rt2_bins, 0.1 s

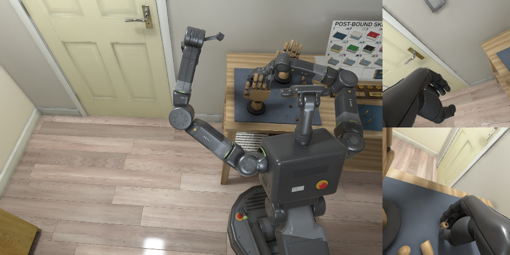R 610 24 806, -5 4 -100, 62 79 0, 9, tips 14 36 124, 22 60 127, 3 60 128, -13 69 121, -28 71 109. L 567 353 1101, 0 0 -100, -100 0 0, 29, tips 15 -25 124, 21 -69 125, 4 -69 125, -12 -70 122, -28 -72 109. Base. Camera -347 490 1917, 56 -6 -83, -16 -99 -4

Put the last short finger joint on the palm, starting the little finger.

0 128 128 132 128 128 128 255 128 128 128 128 128 128 128 128 128 128 128 128 128 128 128 128 128 128 128 128 128 178 128 128 128 128 128 128 128 128 128 128 128 128 128 128 128 128 128 128
